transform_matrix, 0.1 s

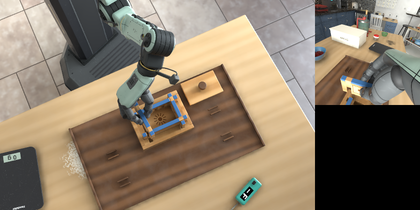R 559 -241 185, 43 -15 -89, -34 -94 0, 7, tips 20 41 148, 31 66 150, 8 68 149, -14 52 67. Base. Camera 783 -400 1315, -18 19 -96, 72 69 0
matrix: 0.840 -0.338 0.425 0.559 -0.302 -0.941 -0.151 -0.241 0.451 -0.002 -0.892 0.185; gripper: 0.007; thumb: 0.020 0.041 0.148; index: 0.031 0.066 0.150; middle: 0.008 0.068 0.149; ring: -0.014 0.052 0.067
base: 0.000 0.000 0.000

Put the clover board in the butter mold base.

matrix: 0.829 -0.370 0.420 0.553 -0.331 -0.929 -0.165 -0.236 0.451 -0.002 -0.892 0.170; gripper: 0.000; thumb: 0.020 0.051 0.145; index: 0.030 0.060 0.148; middle: 0.007 0.062 0.148
